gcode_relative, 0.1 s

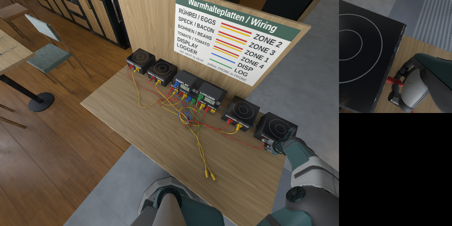R 379 599 825, -39 52 -76, 72 -34 -60, 0, tips 15 36 105, 19 57 108, 7 44 63. Base. Head 108 62. Camera -80 232 1579, -15 45 -88, 95 31 0

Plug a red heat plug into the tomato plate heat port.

G91 G1 X0.0 Y0.0 Z0.0 A0.0 B0.0 C0.0 S0.0
M100 (thumb) -2.8 -8.0 4.1
M100 (index) -2.0 8.0 6.0
